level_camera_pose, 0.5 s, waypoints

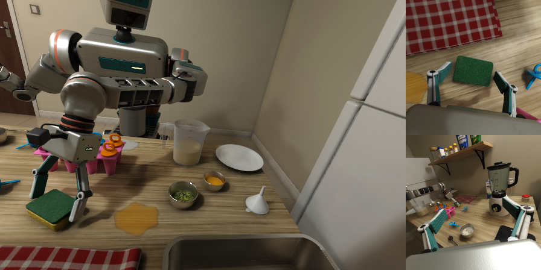R -838 116 633, 61 7 -79, -79 -3 -61, 144. L -284 375 315, -15 91 -38, -93 0 37, 116. Camera 404, 7 43 90, 99 -15 0
R291529408561507421421497439144 L429594329485591462407500537116

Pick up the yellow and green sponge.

L429594329485591462407500537077
